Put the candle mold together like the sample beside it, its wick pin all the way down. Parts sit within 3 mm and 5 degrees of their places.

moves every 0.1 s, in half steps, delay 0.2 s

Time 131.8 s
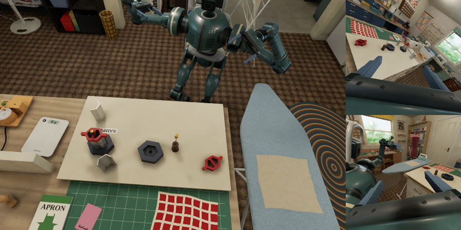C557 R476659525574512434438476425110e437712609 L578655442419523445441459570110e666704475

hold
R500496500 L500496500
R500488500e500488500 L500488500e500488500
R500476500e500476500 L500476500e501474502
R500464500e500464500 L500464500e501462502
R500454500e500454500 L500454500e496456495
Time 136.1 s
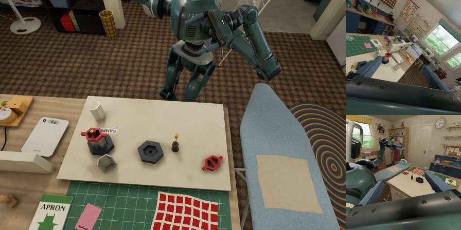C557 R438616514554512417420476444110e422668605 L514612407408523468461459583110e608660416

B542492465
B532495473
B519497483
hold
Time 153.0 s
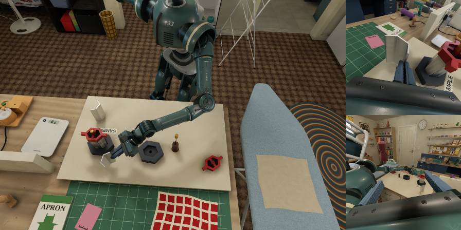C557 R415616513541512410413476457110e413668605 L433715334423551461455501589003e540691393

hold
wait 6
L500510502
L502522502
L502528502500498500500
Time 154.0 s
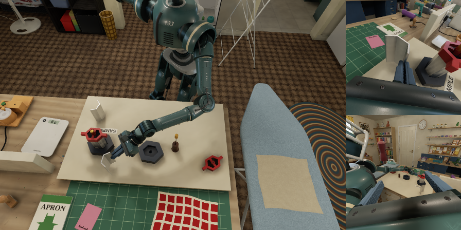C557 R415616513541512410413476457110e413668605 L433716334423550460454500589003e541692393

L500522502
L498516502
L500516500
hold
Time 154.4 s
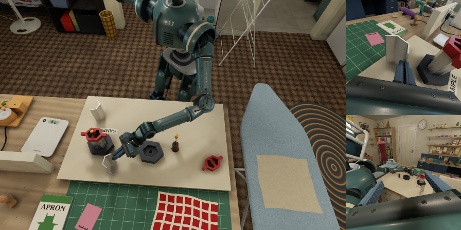C557 R415616513541512410413476457110e413668605 L434721334424550459453500588003e540694394

hold
hold
L502510500502500498515
hold
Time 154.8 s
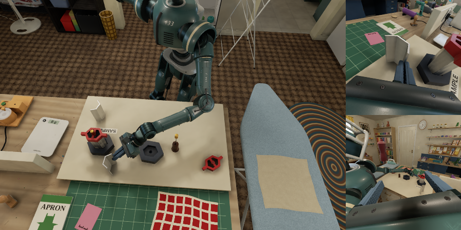C557 R415615513541512410413476457110e414668605 L434722335423549459453500588003e540694394

L500502498500500500500
hold
L500498500
hold
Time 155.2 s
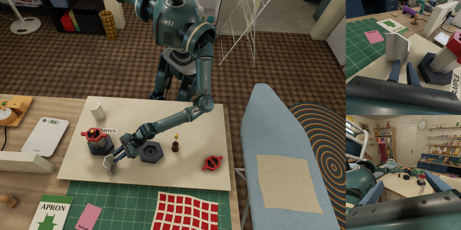C557 R415616513541512410413476457110e413668605 L434723334424550459453500588018e540694394

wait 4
L500482500
L500460500
L500442498
L500438500
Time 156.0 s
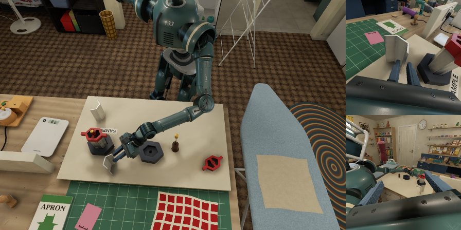C557 R415616513541512410413476457110e413668605 L434720334423550459453500588018e540694394

L500434500
L500434500
L497440496502490498500
L496454493505480493503
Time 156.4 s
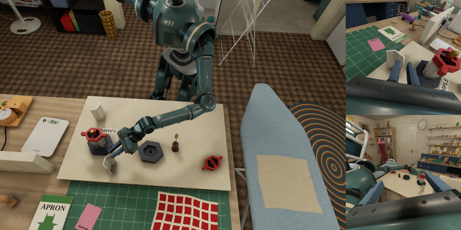C557 R415616513541512410413476457110e413668605 L434709334423550459453500588018e541690392

L494472489506472491500
L493488485506468491500
L493498485508466490500
L493500487508466490500
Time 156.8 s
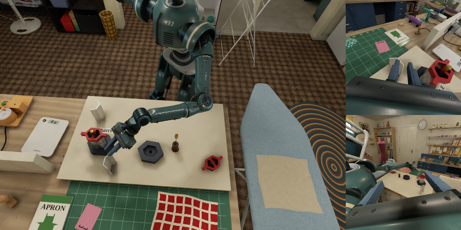C557 R415616513541512410413476457110e413668605 L433699333433555450441500581021e537687391

L493500487510466490500
L494502489510466490503
L496502489511466492500e449474500
L496502489511466492500e453466499
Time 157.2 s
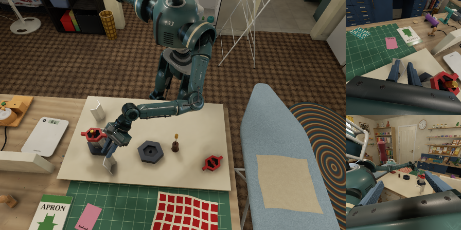C557 R415616513541512410413476457110e413668605 L431699330450563441423500564021e526685391

L496502489511466494500e451460499
L494504491511466494500e448460504
L494504491511466494500e445458509
L494504491511466496503e441456512
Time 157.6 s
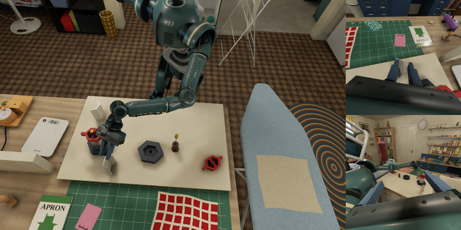C557 R415615513541512410413476457110e413668605 L430700328469570436410500544024e516679391

L495502493514466497500e440452516
L496502493512468498500e441454520
L497502494510476498500e447462521
L497502496508482498500
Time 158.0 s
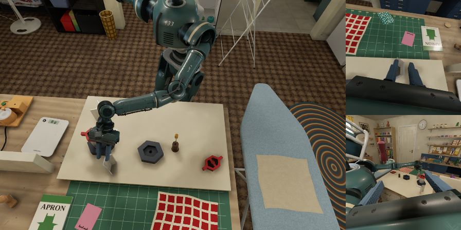C557 R415616513541512410413476457110e413668605 L429701326487577438402500520027e504670394

L498500498504490499500
hold
L500500500
hold
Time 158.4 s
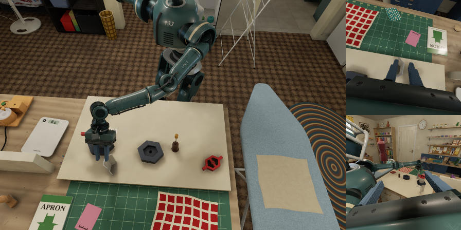C557 R415616513541512410413476457110e413668605 L429702325494580440400500509027e495664398

hold
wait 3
L496512503500500502500
L495526505502500502500e502504502
L495538505502500502500e504506501
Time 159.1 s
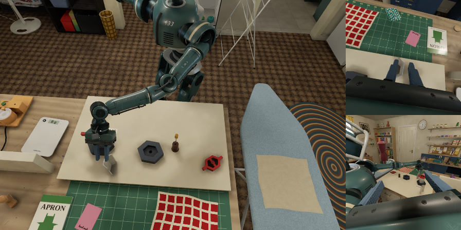C557 R415616513541512410413476457110e413668605 L429702325494580440400500510027e495664398

L496538503
L498538500
L498532500
L500520500
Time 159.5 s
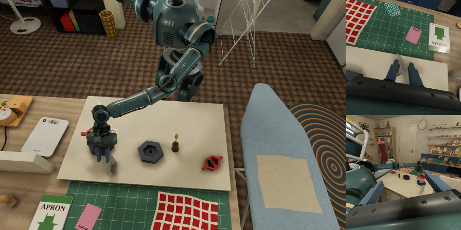C557 R415616513541512410413476457110e413668605 L428708326493580441400499509027e495666398

hold
L500500500
L500500500500500502473
hold
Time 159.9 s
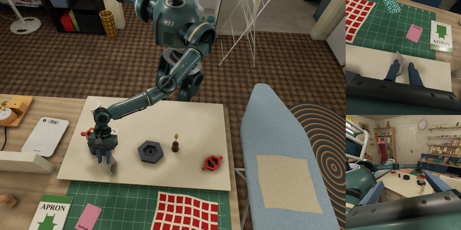C557 R415616513541512410413476457110e413668605 L428713326493580441400499509027e495667399

hold
hold
hold
hold
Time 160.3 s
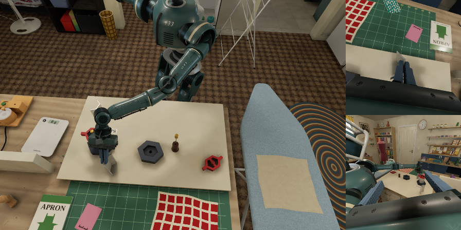C557 R415616513541512410413476457110e413668605 L428713326493580441400498509004e495668398

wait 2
L500478500
L500456502500502500500
L509440504500510500500
L520442510500520498500
L531458512500530498500
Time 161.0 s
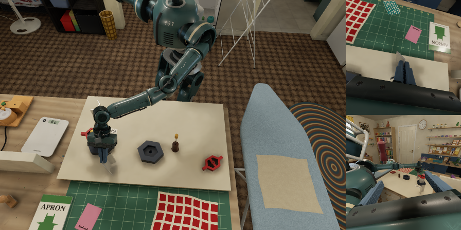C557 R415616513541512410413476457110e413668605 L427709326492580441401498510003e496666398

L534476518502536500500
L536488519502538500500
L536490519500538500500
L537494521500538500500
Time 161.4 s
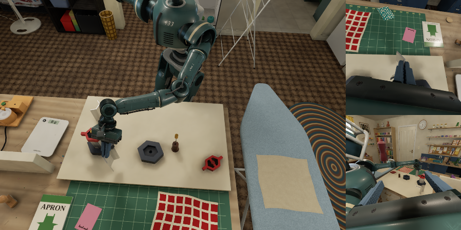C557 R415616513541512410413476457110e413668605 L432700328484580443403499526003e510666390

L537496521500538500500
L537498521502538498500
L537496521500540498500
L537496521500540500500
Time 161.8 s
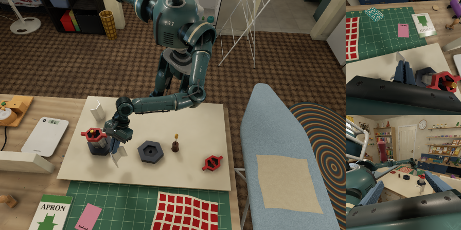C557 R415616513541512410413476457110e413668605 L440698333467580450416499554003e527668386

L539496521500538500500
L539496521502538500500
L537494523500538500500
L537496523500538500500
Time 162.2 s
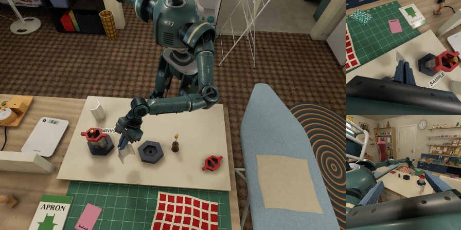C557 R415616513541512410413476457110e413668605 L448697338455580461434499575003e541668385

L539496523500538500500
L541496522502538500500
L539496523500538500500
L539496523500540500500
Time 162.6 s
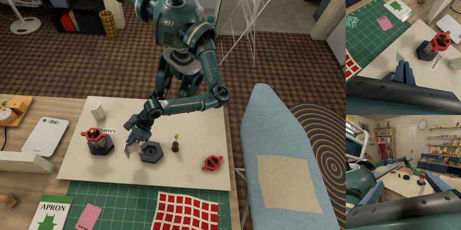C557 R415616513541512410413476457110e413668605 L456696343446580474456499590003e553667386

L539496523500540500500
L541498522500538500500
L541500524500538500500
L541502524500538500500
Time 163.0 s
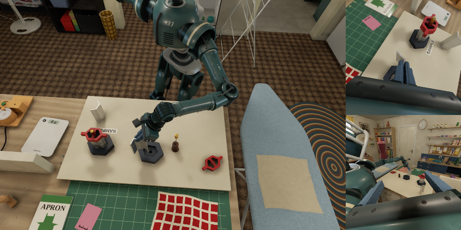C557 R415616513541512410413476457110e413668605 L464695347440580490483499599003e561666388

L539508523500536498500
L532516516500528500500
L521522512500520500500
L511516506500510500500
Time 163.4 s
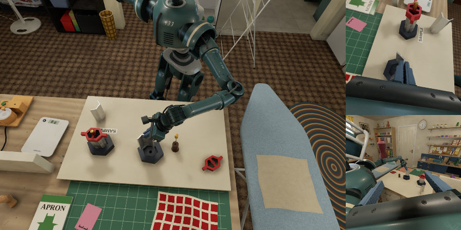C557 R415616513541512410413476457110e413668605 L472695352439580504506500600003e567665390

hold
L500500500
hold
hold
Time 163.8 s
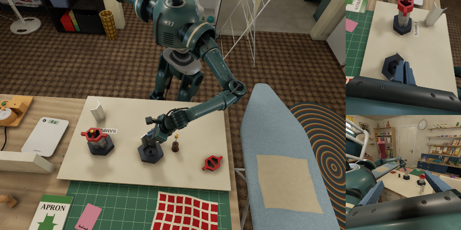C557 R415616513541512410413476457110e413668605 L475698354441580511518500598003e569665390

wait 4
L500506500
L500514502502500500500
L498518502
L498518502
L500516502
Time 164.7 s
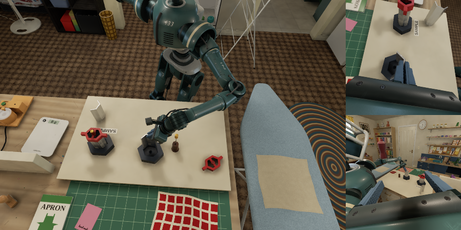C557 R415616513541512410413476457110e413668605 L475700354441580512518499598003e569665390

L500516500
L500516500
L500516500
L502516500
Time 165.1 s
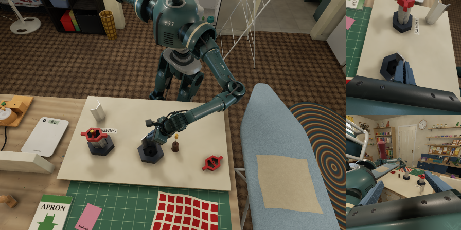C557 R415616513541512410413476457110e413668605 L475703354441580512518499598003e569666390

L502516500
hold
hold
L500500502
